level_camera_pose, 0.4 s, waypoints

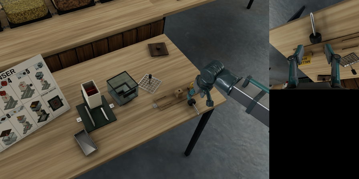R 305 891 647, -4 98 19, -98 0 -20, 54. Base. Camera 1750, 1 79 61, 100 -1 0
R576723412496598519402500480054 B500500500

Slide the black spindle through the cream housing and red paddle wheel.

R574733413500600501405500468053
